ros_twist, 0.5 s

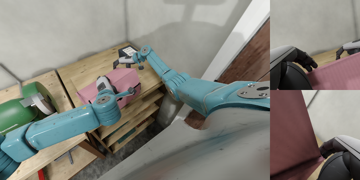R 611 -278 75, 16 32 -93, 75 58 33, 66, tips 15 6 125, 21 87 126, 4 88 126. L 438 -146 178, 36 -45 -82, -93 -18 -31, 71, tips 15 -4 125, 21 -89 126, 4 -91 125. Base. Head -34 52. Camera 98 -42 582, 51 -35 -78, -56 -83 0

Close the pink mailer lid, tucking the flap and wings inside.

right_twist: {linear: {x: 0.000, y: 0.000, z: 0.000}, angular: {x: 0.00, y: 0.00, z: 0.00}}
right_gripper: {position: 0.065}
right_thumb: {thumb_x: 0.000, thumb_y: 0.000, thumb_z: 0.000}
right_index: {index_x: 0.000, index_y: 0.000, index_z: 0.000}
right_middle: {middle_x: 0.000, middle_y: 0.000, middle_z: 0.000}
left_twist: {linear: {x: 0.010, y: 0.002, z: -0.072}, angular: {x: 0.06, y: -0.31, z: -0.01}}
left_gripper: {position: 0.054}
left_thumb: {thumb_x: 0.001, thumb_y: -0.004, thumb_z: 0.000}
left_index: {index_x: 0.000, index_y: 0.005, index_z: 0.000}
left_middle: {middle_x: 0.000, middle_y: 0.003, middle_z: 0.000}
cmd_vel: {linear: {x: 0.000, y: 0.000}, angular: {z: 0.000}}
head: {pan: 0.00, tilt: 0.00}
